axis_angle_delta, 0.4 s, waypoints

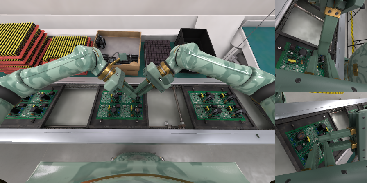R 422 -4 166, -25 72 -65, 25 70 67, 13. L 418 18 158, -24 -70 -67, -94 -1 34, 15. Base. Head 0 57. Camera 212 0 496, 54 0 -84, 0 -100 0

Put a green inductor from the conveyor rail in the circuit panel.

right position: 0.0 -0.1 0.1; rotation: -0.74 0.06 0.67 0.7; gripper: 1.3
left position: 0.0 0.0 0.0; rotation: -0.99 -0.05 0.12 0.1; gripper: 0.6
base: 0.0 0.0 0.0
